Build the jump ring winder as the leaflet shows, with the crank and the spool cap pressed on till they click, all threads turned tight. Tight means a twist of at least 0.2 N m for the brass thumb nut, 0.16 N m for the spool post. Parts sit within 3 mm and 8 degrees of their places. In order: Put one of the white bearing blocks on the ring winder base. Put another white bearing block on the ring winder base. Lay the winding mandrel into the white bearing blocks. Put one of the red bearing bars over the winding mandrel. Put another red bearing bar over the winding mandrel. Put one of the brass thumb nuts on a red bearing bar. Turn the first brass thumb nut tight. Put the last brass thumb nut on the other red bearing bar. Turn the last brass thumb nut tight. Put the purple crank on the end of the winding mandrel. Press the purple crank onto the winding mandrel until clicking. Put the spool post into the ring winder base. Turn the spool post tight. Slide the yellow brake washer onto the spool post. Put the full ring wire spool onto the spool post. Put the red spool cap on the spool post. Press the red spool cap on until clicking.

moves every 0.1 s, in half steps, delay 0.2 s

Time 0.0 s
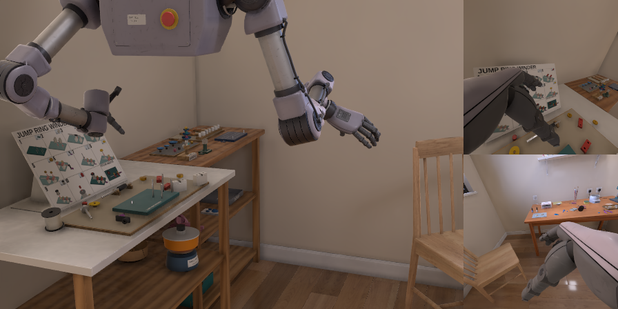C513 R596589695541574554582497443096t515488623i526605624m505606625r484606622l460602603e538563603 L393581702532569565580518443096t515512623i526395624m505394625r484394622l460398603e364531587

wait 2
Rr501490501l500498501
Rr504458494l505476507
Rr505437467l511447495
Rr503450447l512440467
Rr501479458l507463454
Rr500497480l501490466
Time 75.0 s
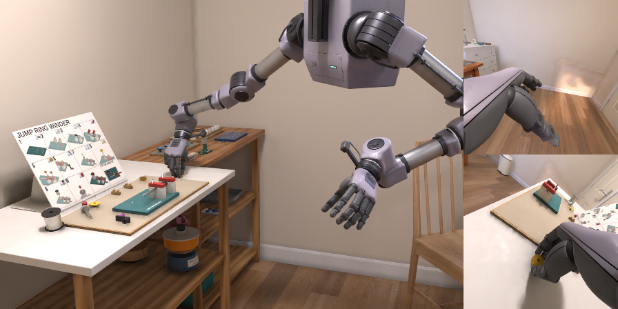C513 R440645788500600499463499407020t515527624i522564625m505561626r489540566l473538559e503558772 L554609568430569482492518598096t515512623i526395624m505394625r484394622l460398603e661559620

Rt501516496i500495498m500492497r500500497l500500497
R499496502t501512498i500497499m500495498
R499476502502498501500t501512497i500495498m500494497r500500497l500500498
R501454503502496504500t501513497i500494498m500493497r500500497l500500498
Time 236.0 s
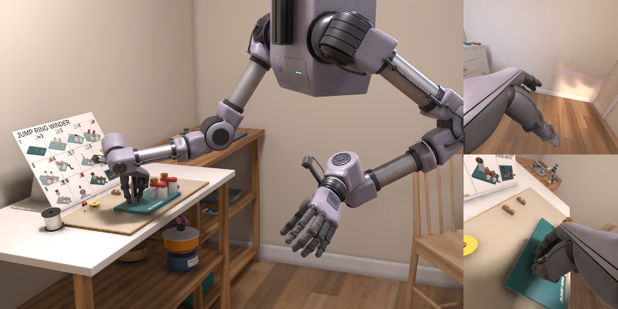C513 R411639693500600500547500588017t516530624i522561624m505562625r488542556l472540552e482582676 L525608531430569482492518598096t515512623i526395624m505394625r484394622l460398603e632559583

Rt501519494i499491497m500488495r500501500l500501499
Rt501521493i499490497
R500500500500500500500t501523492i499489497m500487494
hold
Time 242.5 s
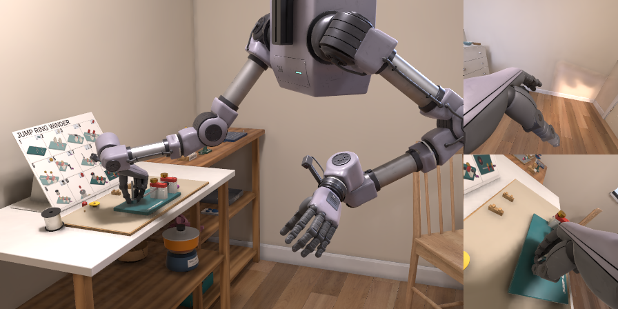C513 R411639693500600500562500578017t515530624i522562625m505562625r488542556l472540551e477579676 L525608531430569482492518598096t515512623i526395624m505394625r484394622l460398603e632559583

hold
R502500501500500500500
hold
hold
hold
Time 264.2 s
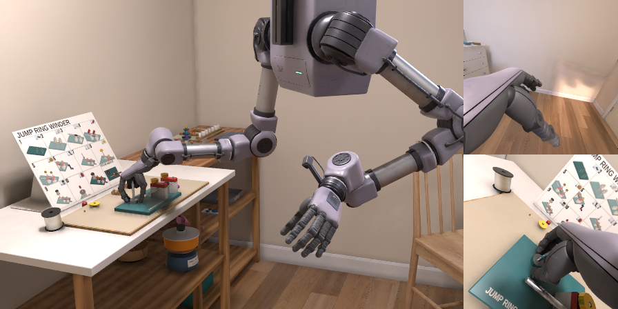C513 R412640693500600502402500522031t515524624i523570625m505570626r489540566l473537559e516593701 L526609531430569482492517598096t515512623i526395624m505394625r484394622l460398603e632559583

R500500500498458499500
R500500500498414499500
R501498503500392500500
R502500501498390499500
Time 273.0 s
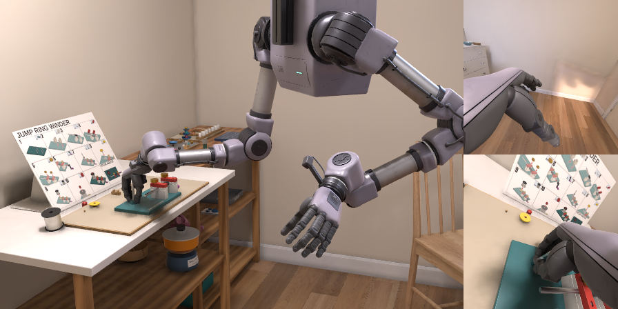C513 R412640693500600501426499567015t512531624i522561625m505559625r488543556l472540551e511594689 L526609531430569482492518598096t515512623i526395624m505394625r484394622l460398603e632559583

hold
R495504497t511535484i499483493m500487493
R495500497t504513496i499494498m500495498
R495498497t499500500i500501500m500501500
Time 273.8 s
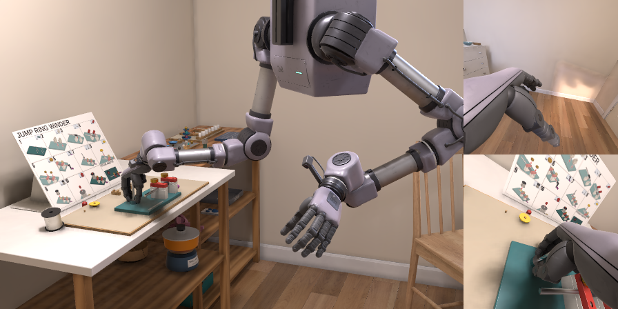C513 R411639693500600500426500568020t512527624i522563625m505561625r488543556l472540551e511594689 L526609531430569482492517598096t515512623i526395624m505394625r484394622l460398603e632559583

R501446498t501495499i501506500m500508499r500499503l500499502
R500416500501502498500t501493500i501509500m500511500r500497506l501498505
R493408500501504498500t501491501i501511500m500512501r500497507l501498506
R460442503500508500500t501493501i501510500m500509501r500499506l500499505
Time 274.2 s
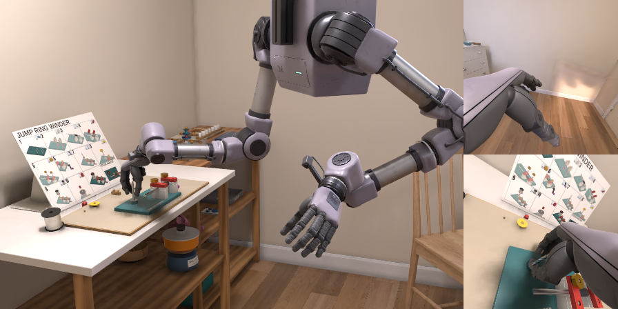C513 R411631692500600500427500568027t514524623i522567625m505566624r488542557l472539552e510593689 L526608531430569482492518598096t515512623i526395624m505394625r484394622l460398603e632559583

R425494507500512500500i500505500r500500504l500500504
R401530511500514500500r500500503
R394546511500514500500
R398554511500512500500
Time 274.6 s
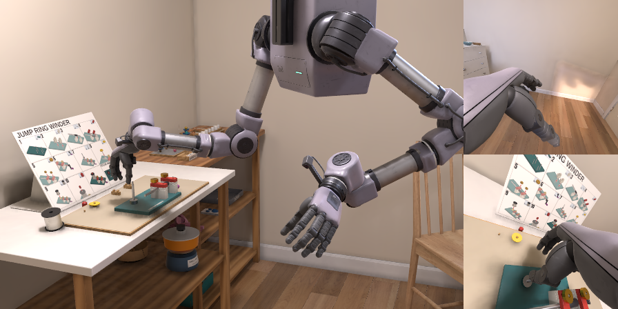C513 R401623693500600500431500573046t515517624i523578625m505577625r489540565l473538558e501591688 L526609531430569482492517598096t515512623i526395624m505394625r484394622l460398603e632559583

R409554509502510501500
R435548506502506501500
R457542504
R482528503
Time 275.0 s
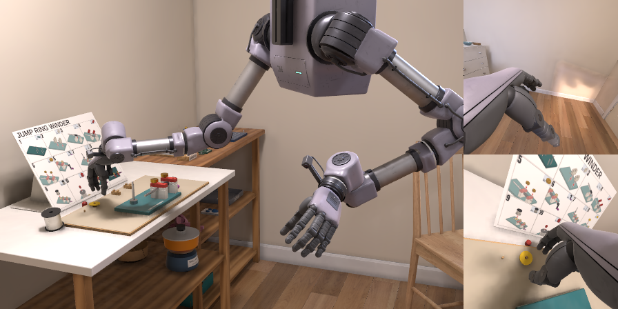C513 R382633695501600501437500578046t515516624i523578625m505577625r489540566l473538559e481582684 L525608531430569482492518598096t515512623i526395624m505394625r484394622l460398603e632559583

R494512501499500502500
hold
hold
R500512500
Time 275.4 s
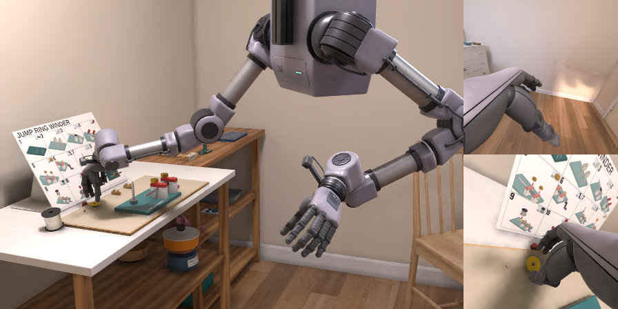C513 R378638695500600500438500578046t515516624i523578625m505577625r489540566l473538559e474577681 L526609531430569482492518598096t515512623i526395624m505394625r484394622l460398603e632559583

R500524500
R501528498
R500524500
R500514500
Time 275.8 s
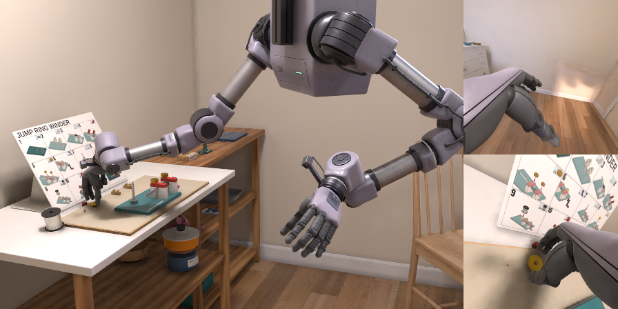C513 R378641695500600500438500578046t515516624i523578625m505577625r489540566l473538559e474577681 L526609531430569482492518598096t515512623i526395624m505394625r484394622l460398603e632559583

hold
hold
Rt500502500i500499500m500498500
Rt500506500i500496500m500495500
Ri500496500m500495500
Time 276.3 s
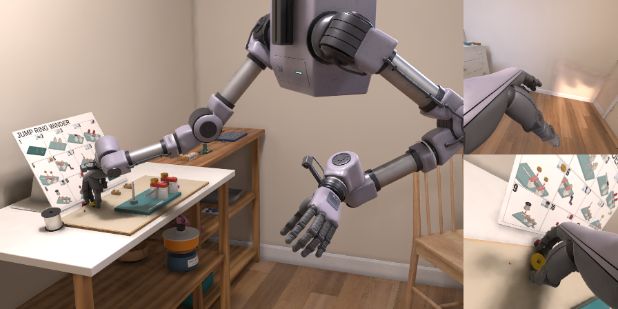C513 R378643695500600500438500578046t515516624i523578625m505577625r489540566l473538559e473577681 L526609531430569482492518598096t515512623i526395624m505394625r484394622l460398603e632559583

Rt500505500i500495500m500495500
Rt500504500i500496500m500495500
Rt500504500i500496500m500495500
Rt500499500i500496500m500494500
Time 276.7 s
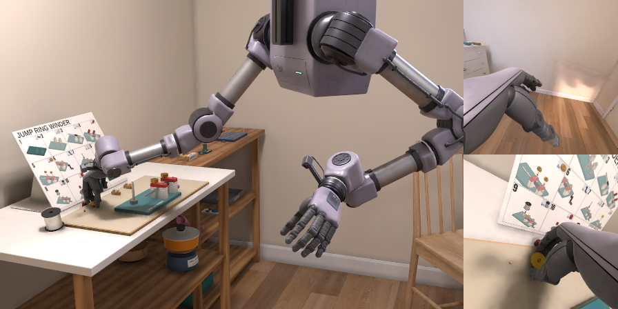C513 R378643695500600500438500578035t515522624i523573625m505571625r489540566l473538559e473577681 L526609531430569482492518598096t515512623i526395624m505394625r484394622l460398603e632559583

Ri500496500m500500499
Ri500496500
Ri500496500
Rt500503500i500500499m500499500
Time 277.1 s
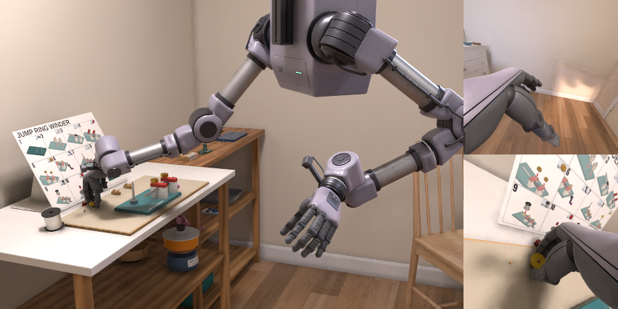C513 R378643695500600500438500578032t515521625i522568625m505568625r489540566l473538559e473577681 L526609531430569482492518598096t515512623i526395624m505394625r484394622l460398603e632559583

Rt500506499i500499500m500497500r500500498l500500499
R500496500r500500497l500500497
R500474500i500498500
R500446500i500497499m500497499r500500497l500500498
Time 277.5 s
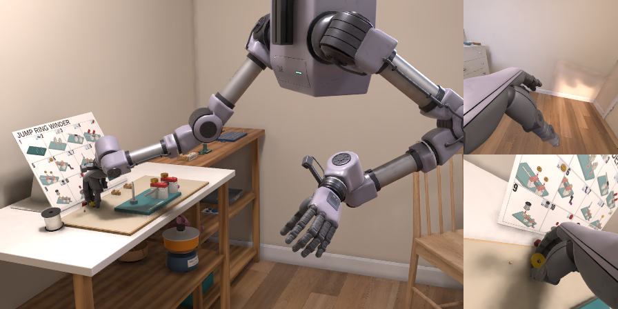C513 R378643695500600500438500578031t515522624i522568625m505568625r489540565l473538559e473577681 L526609531430569482492518598096t515512623i526395624m505394625r484394622l460398603e632559583

R504418500r500501498l500501498
R514402500r500501498
R545408496
R578424492
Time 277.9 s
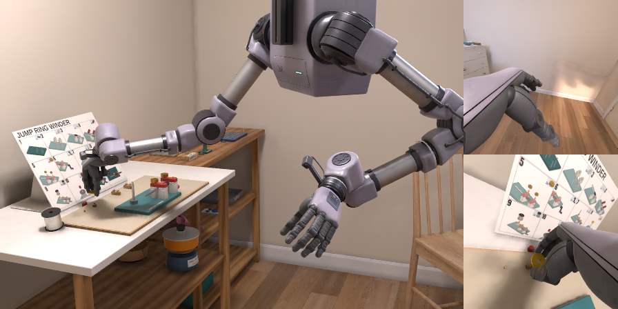C513 R379631695499600500438499578030t515522624i522567625m505568625r489541561l473539555e476578682 L525608531430569482492517598096t515512623i526395624m505394625r484394622l460398603e632559583

R606452489
R615474487
R612492488
R599508489
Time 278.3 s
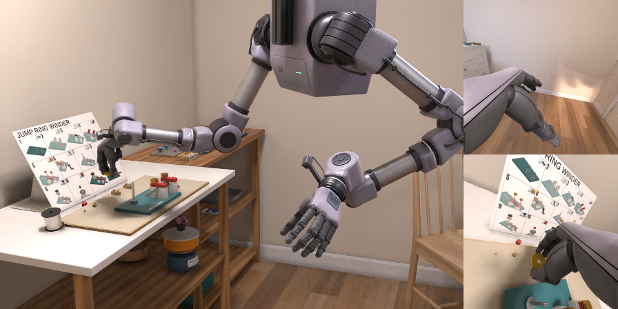C513 R395616694499600500438499578030t515522624i522567625m505568625r488541561l473539555e488586686 L526609531430569482492517598096t515512623i526395624m505394625r484394622l460398603e632559583

R563528495
R523540498
R502532501
hold
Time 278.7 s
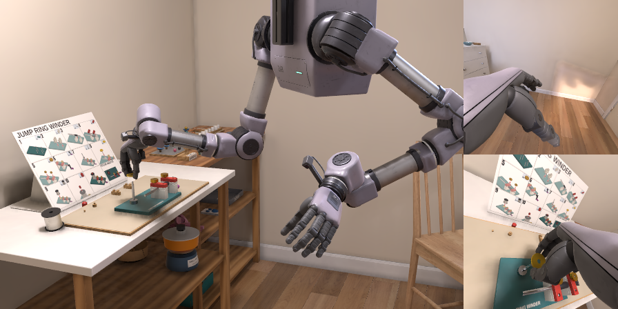C513 R412619692499600500438499578030t515522624i522567625m505568625r488541561l473539555e505592686 L526609531430569482492518598096t515512623i526395624m505394625r484394622l460398603e632559583

R500502500
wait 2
R500506500
R498510499501500503500
R498512499
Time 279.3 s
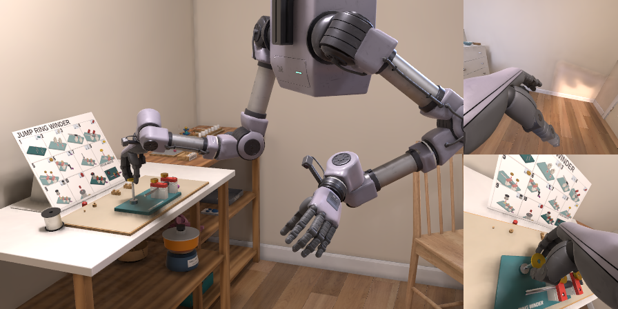C513 R411622693500600500438500578030t515522624i522567625m505568625r488541561l473539555e506592686 L526609531430569482492518598096t515512623i526395624m505394625r484394622l460398603e632559583

R500510500
R500508500
hold
R500500500
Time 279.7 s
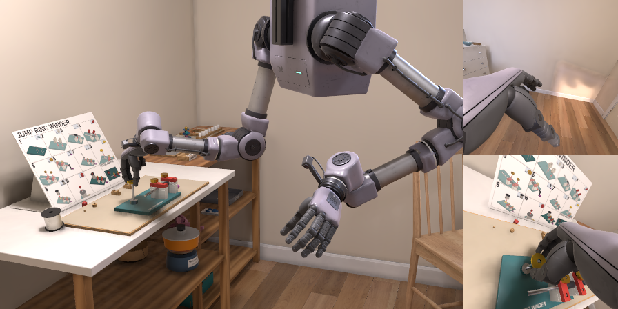C513 R411624692499600501438499578030t515522624i522567625m505568625r488541561l473539555e507593686 L526609531430569482492518598096t515512623i526395624m505394625r484394622l460398603e632559583

Rt502505500
hold
hold
R500502500
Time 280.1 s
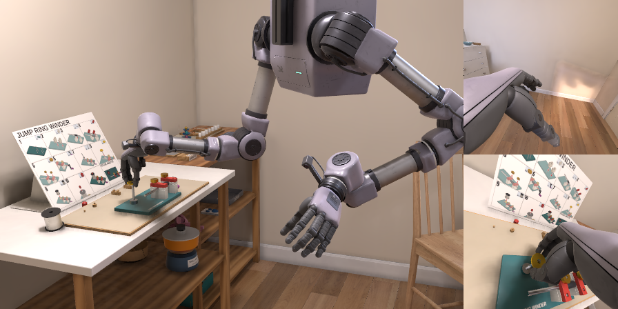C513 R411625692499600501438499578030t515522624i522567625m505568625r488541561l473539555e507593686 L526609531430569482492518598096t515512623i526395624m505394625r484394622l460398603e632559583

R500506500
R500508500t499505499
R500506500
R500504500
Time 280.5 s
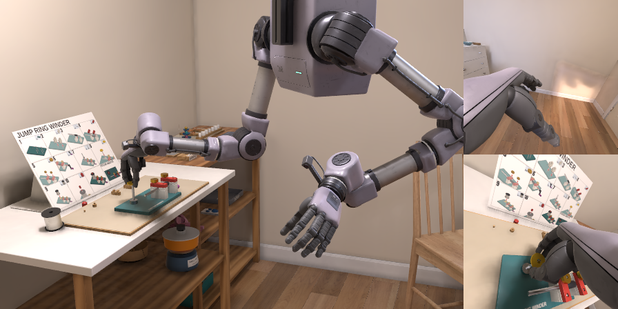C513 R411625692499600501438499578030t516522625i522567625m505568625r488541561l473539555e507593686 L526609531430569482492518598096t515512623i526395624m505394625r484394622l460398603e632559583

hold
hold
hold
R500518500499500497500
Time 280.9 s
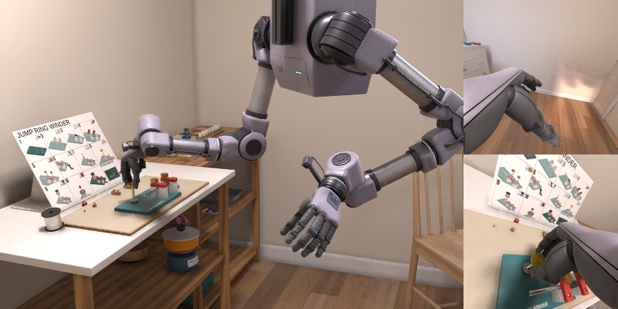C513 R411626692499600501438499578030t515522625i522567625m505568625r488541561l473539555e507593686 L526609531430569482492518598096t515512623i526395624m505394625r484394622l460398603e632559583

R500538500
R502546501498500499500
R502546501
R500540500
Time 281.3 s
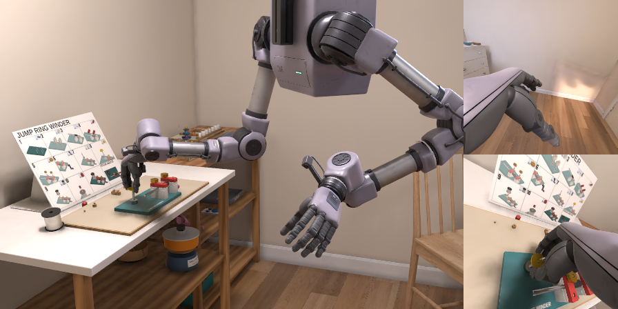C513 R411631692500600500438500578030t515522625i522567625m505568625r488541561l473539555e507593686 L526609531430569482492518598096t515512623i526395624m505394625r484394622l460398603e632559583

R498532499
R500518500
hold
R500500500
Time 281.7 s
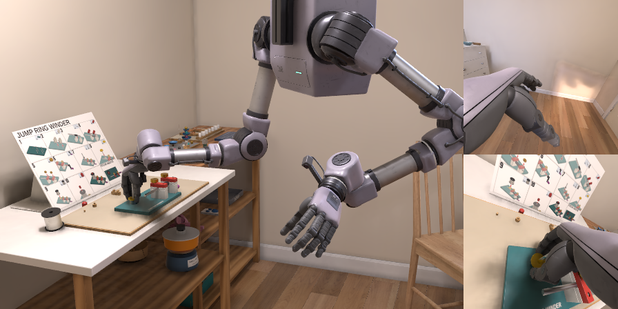C513 R411639692500600500438500578030t515522625i522567625m505568625r488541561l473539555e508593686 L526609531430569482492518598096t515512623i526395624m505394625r484394622l460398603e632559583

hold
Rt501504499i500499500
Rt500501500m500499500
R500502500t500499500i500501500m500501500
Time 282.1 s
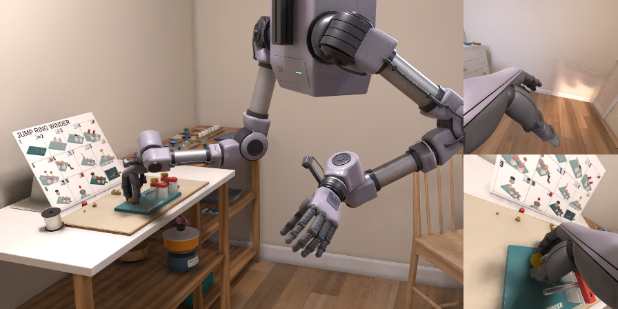C513 R411639692500600500438500578030t515522625i522567625m505568625r488541561l473539555e508593686 L526609531430569482492518598096t515512623i526395624m505394625r484394622l460398603e632559583

R500500500
Rt500499500i500501500m500501500
R500496500t500499500i500501500m500501500
R500492500t500497500i500503500m500503500
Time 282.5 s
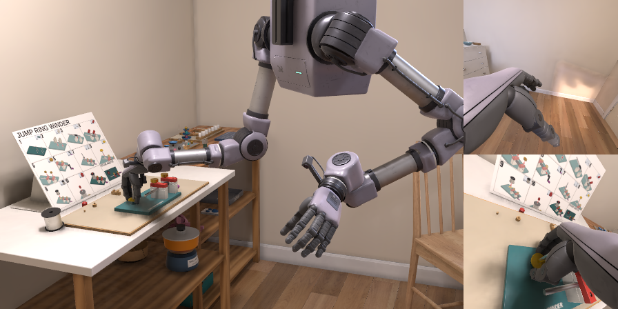C513 R411639692500600500438500578033t515521625i522568625m505569625r488541561l473539555e508593686 L526609531430569482492518598096t515512623i526395624m505394625r484394622l460398603e632559583

R500476500t500494500i501507500m500507500r500500502l500500501
R500460500t500496500i501507500r500499503l500499503
R500444500r500499504l500499504
R499436502m500502500r500499503
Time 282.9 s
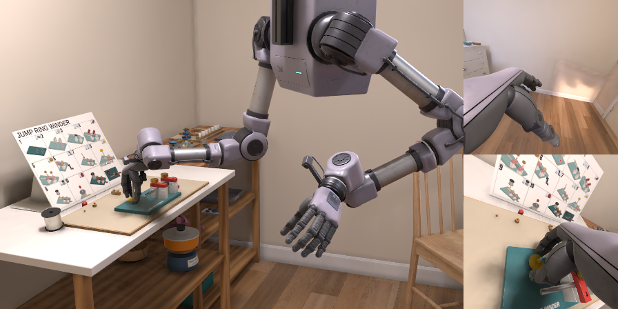C513 R411636692500600500438500578042t515517625i523573625m505574625r489541562l473539555e508593686 L526609531430569482492518598096t515512623i526395624m505394625r484394622l460398603e632559583

R499436502t500501500i500501500r500500502
R500444500
R500466500r500500501l500500501
R500488500
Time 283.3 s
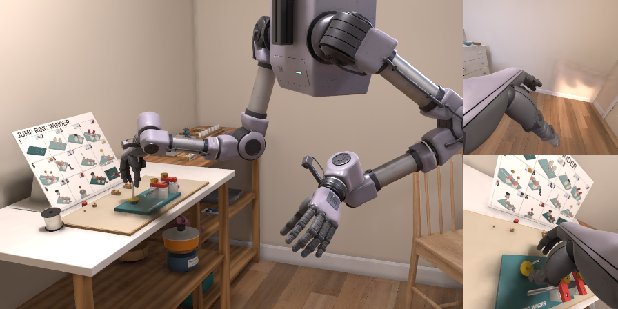C513 R411623693499600500438500578045t515516625i523577625m505577625r489540565l473538559e506593687 L526609531430569482492517598096t515512623i526395624m505394625r484394622l460398603e632559583

hold
hold
hold
B507503500
B519507500
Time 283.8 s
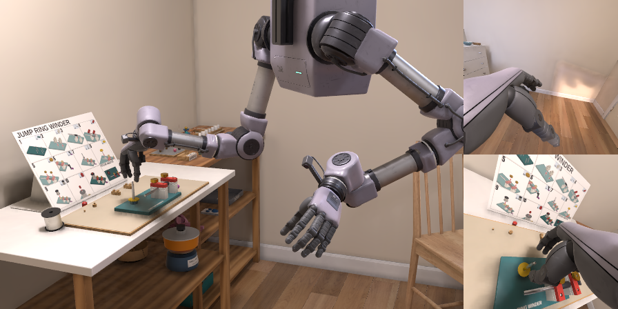C513 R411620693500600500438500578045t515517625i523577625m505577625r489540566l473538560e505592687 L526609531430569482492518598096t515512623i526395624m505394625r484394622l460398603e632559583

B534513500
B545518500
B554521500
B559522500
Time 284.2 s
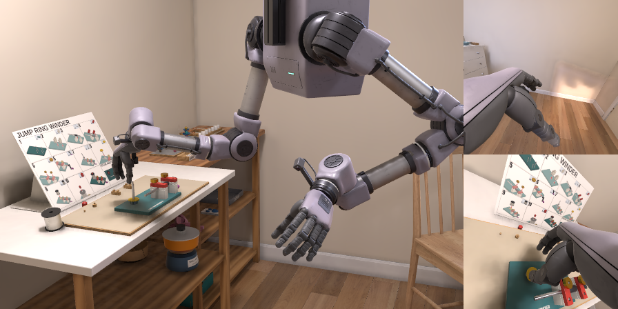C513 R404620687500600500438500578045t515517625i523577625m505577625r489540566l473538560e500592682 L518609525430569482492517598096t515512623i526395624m505394625r484394622l460398603e627559578

B560523500
B556522500
B548519500
B539514500
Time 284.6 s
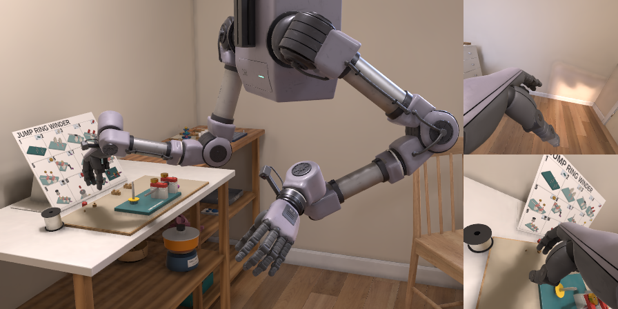C513 R384620670500600500438500578045t515517625i523577625m505577625r489540566l473538560e481592666 L498608508430569482492518598096t515512623i526395624m505394625r484394622l460398603e608559562

B525509500
B511504500
hold
hold
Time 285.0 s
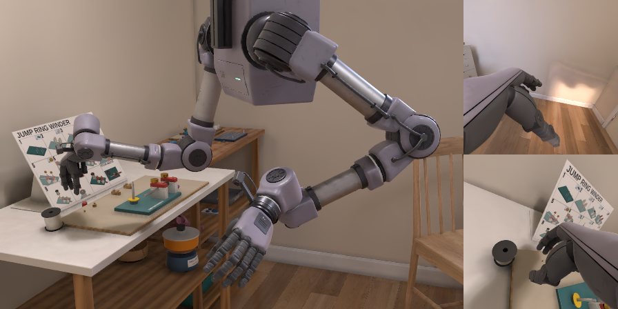C513 R372620660500600500438500578045t515517625i523577625m505577625r489540566l473538560e467592654 L486608498430569482492518598096t515512623i526395624m505394625r484394622l460398603e594559551

hold
hold
hold
hold
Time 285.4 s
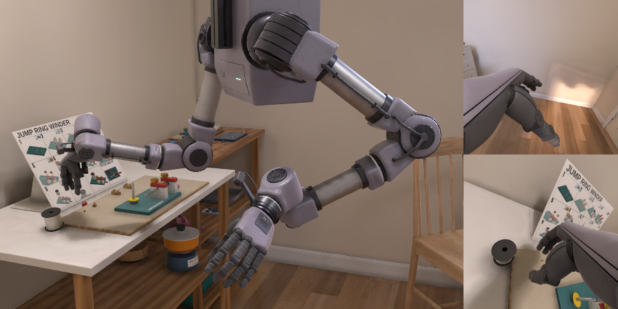C513 R373620660500600500438500578045t515517625i523577625m505577625r489540566l473538560e467592654 L487608499430569482492518598096t515512623i526395624m505394625r484394622l460398603e594559550

R485508490493498515500t500497500i500503500m500503500
R469518478488496530500t500494500i501506500m500506500
R457530471485496543500t500491500i501509500m500509500
R452536467485496543500t500491500i501509500m500509500
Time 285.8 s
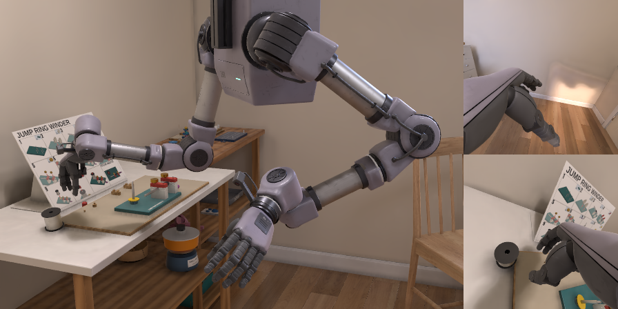C513 R370621659493600497437498578048t515516625i523578625m505579625r489540566l473538560e467592654 L487609498430569482492518598096t515512623i526395624m505394625r484394622l460398603e594559550

R459538472489496529500
R471534479494498513500
R483518489
hold
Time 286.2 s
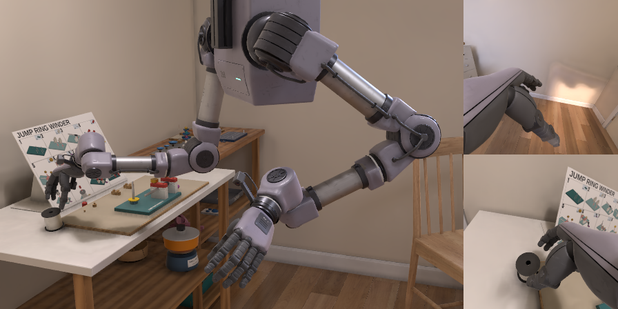C513 R361628653471595488436490576067t515506625i524588625m505588625r489540566l473538560e471593653 L487609498430569482492518598096t515512623i526395624m505394625r484394622l460398603e593559550

hold
hold
R500502500
hold
R498510499
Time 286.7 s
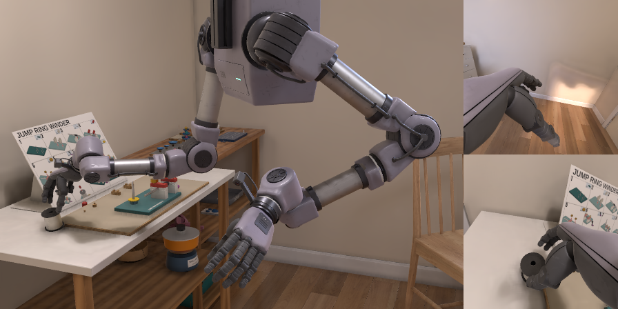C513 R359629652470595488436490577068t515506625i524588625m505589625r489540566l473538560e470593653 L487609498430569482492518598096t515512623i526395624m505394625r484394622l460398603e593559550

R496526500
R493536500
R493538500500498500500
R494528498
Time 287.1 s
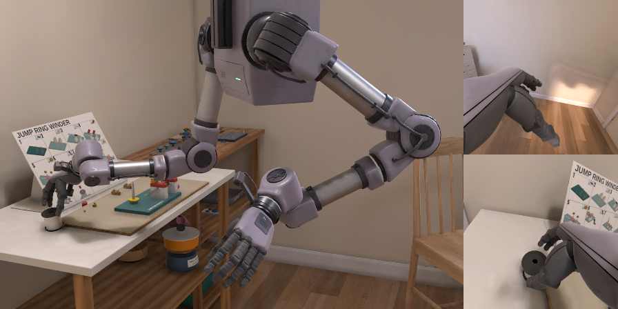C513 R359633652471595488436490577068t515506625i524588625m505589625r489540566l473538560e470593652 L487609498430569482492518598096t515512623i526395624m505394625r484394622l460398603e593559550

hold
hold
hold
hold
